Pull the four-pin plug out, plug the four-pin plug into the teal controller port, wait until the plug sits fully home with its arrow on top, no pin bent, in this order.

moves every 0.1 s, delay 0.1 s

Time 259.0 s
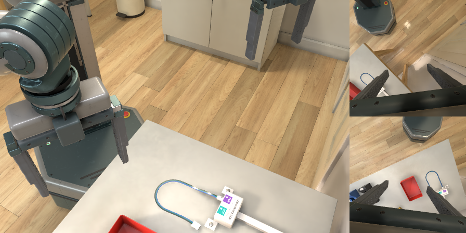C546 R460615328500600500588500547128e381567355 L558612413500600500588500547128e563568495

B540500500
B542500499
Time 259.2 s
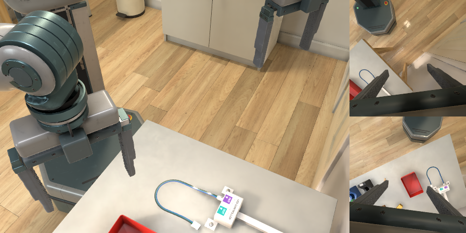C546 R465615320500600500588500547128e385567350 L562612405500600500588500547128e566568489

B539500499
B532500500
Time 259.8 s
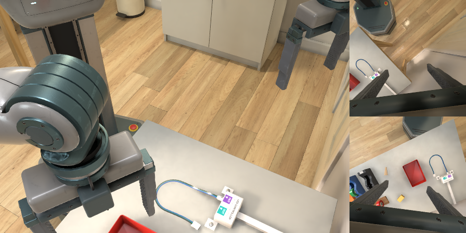C546 R472615306500600500588500547128e393567333 L570612390500600500588500547128e575567473

hold
hold
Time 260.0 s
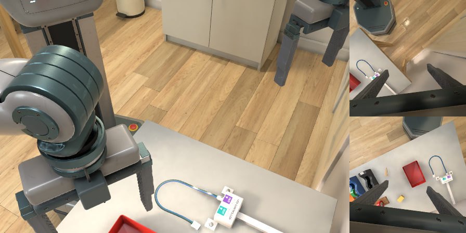C546 R471615307500600500588500547128e393567333 L569612391500600500588500547128e575567473

hold
hold
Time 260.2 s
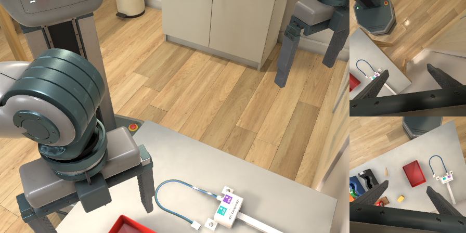C546 R472615306500600500588500547128e393567333 L569612390500600500588500547128e575568472

hold
hold
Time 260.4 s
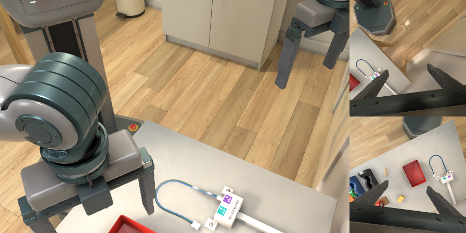C546 R472616306500600500588500547128e393567333 L570613390500600500588500547128e575568472

hold
hold
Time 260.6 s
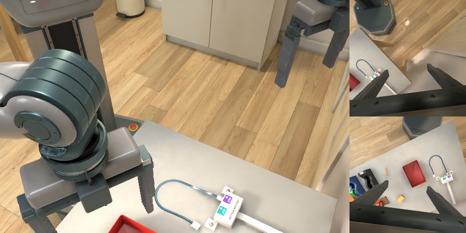C546 R472615306500600500588500547128e393567333 L569612390500600500588500547128e575568472

hold
hold
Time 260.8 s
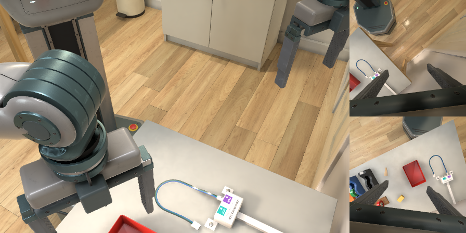C546 R472615306500600500588500547128e393567333 L569612390500600500588500547128e575568472

hold
L490502492500498500476e498496489
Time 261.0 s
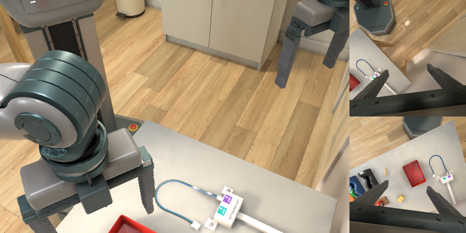C546 R472615306500600500588500547128e393567333 L569612390500600500588500547128e575568472

L481506482500495500500e497494481
L469513469500491500500e493499467
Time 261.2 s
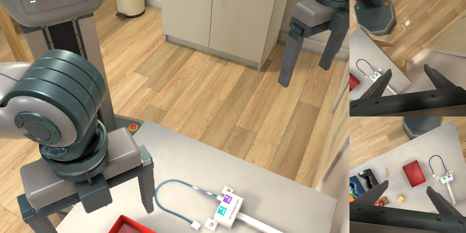C546 R472615306500600500588500547128e393567333 L568613389500600500588500548104e575567472

L460518459500488500500e489505456
L454521453500486500500e486508450
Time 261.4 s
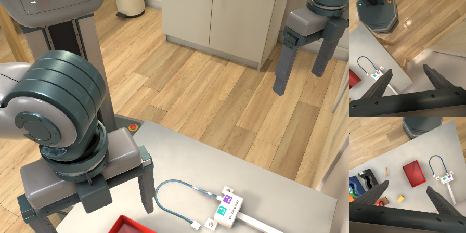C546 R472616306500600500588500547128e393567333 L564615384500600500585500552104e574566468

L452525451500486500500e483511448
L452528452500486499500e480515447
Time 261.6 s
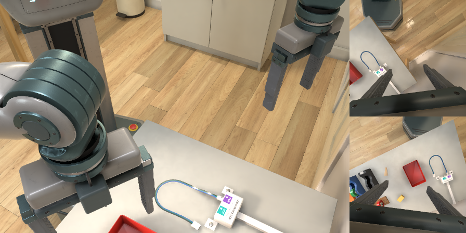C546 R472615306500600500588500547128e393566333 L556619377499600500581500558104e572567461

L453529452499485499500
L453532453499485499500
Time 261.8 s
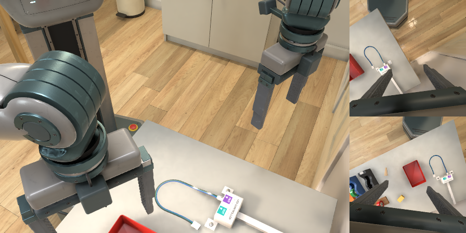C546 R472615306500600500588500547128e393567333 L549623369500600501576500565104e569569453

L454535454499485500500
L456539456499486500500
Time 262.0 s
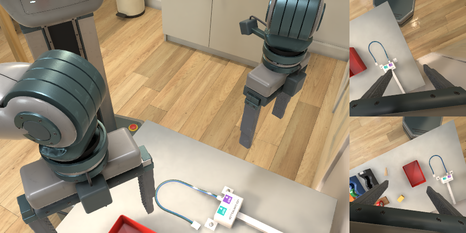C546 R472615306500600500588500547128e393567333 L542628362500600501571499571104e566572445

L459542458499486500500
L463544463499487500500
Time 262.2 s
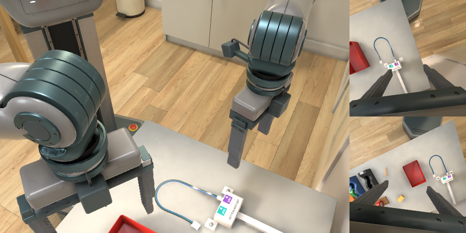C546 R472615306500600500588500547128e393567333 L535635355500600501565500576104e561575437

L469544469499488500500
L476539477499490500500
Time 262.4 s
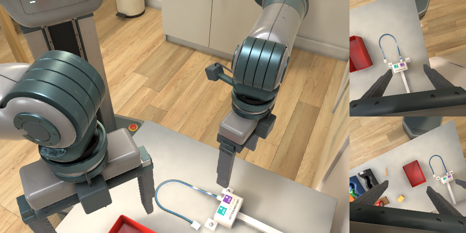C546 R472615306500600500588500547128e393567333 L529642349500600501559500581104e557579431

L483532484499492499500
L489523490499494499500
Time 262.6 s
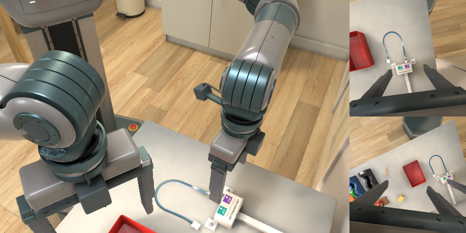C546 R472615306500600500588500547128e393567333 L525648345500600501555500584104e553582427

L493516494
hold
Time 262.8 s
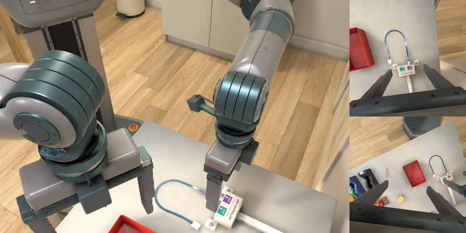C546 R472615306500600500588500547128e393567333 L524652344500600500552499586104e550585425

L498504499500499500500
hold
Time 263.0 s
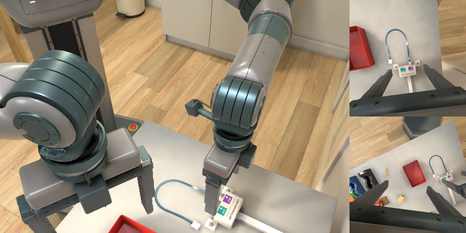C546 R472615306500600500588500547128e393567333 L523654343500600500551500586104e550586424

hold
hold
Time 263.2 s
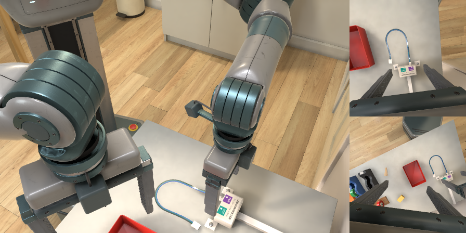C546 R472615306500600500588500547128e393567333 L523654343500600500551499586104e549586424

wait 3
L499497502
hold
hold
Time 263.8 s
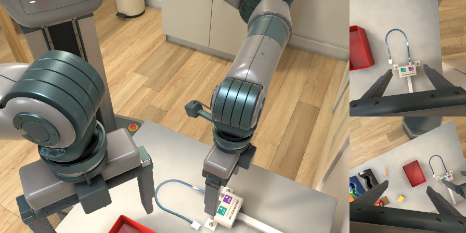C546 R472615306500600500588500547128e393567333 L523654343500600500551499586104e549586424

hold
hold
L498505505500499500460
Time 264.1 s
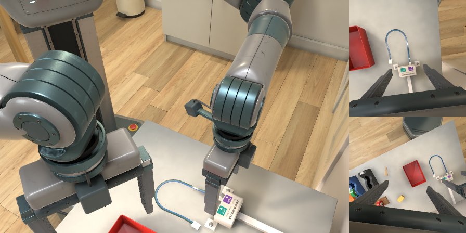C546 R472615306500600500588500547128e393567333 L523654343500600500551499586104e550586424

L497511508499499500460
L496520511499499500460
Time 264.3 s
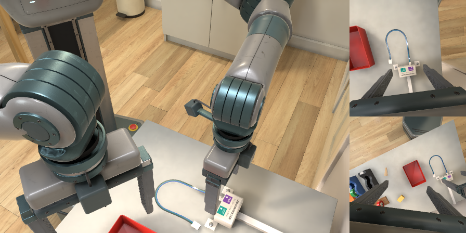C546 R472615306500600500588500547128e393567333 L523654343500600500550500586087e550586424

L497525511499499500460
L497527509
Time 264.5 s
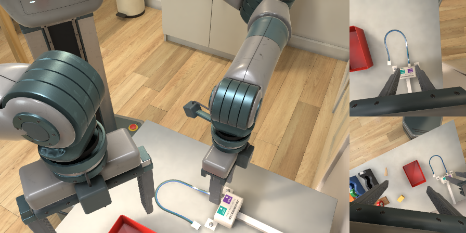C546 R472615306500600500588500547128e393567333 L523657345500600500550500587047e550588426

L498527506500499501500
L498523503
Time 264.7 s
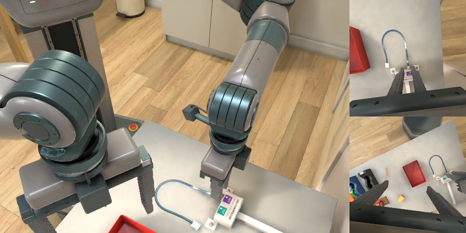C546 R472615306500600500588500547128e393567333 L522662347500600500549500587024e551591427

L499518502
L499511501
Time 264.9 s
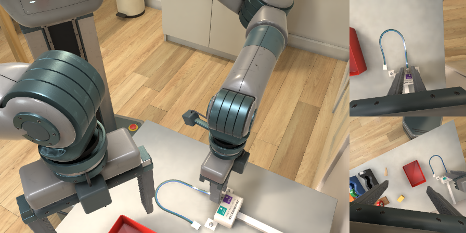C546 R472615306500600500588500547128e393567333 L522665347500600500549500587024e550592428

L500505501
hold
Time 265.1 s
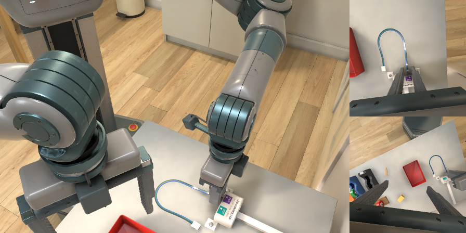C546 R472615306500600500588500547128e393567333 L522668347499600500549500587024e550594428

L499500501
L499500501500500499476
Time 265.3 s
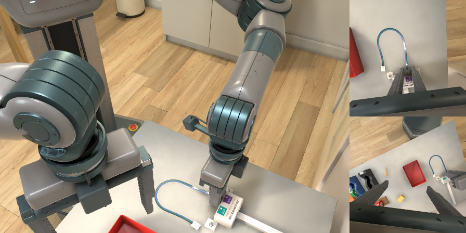C546 R472615306500600500588500547128e393567333 L522668347499600500549500587024e550594428

hold
L499499501
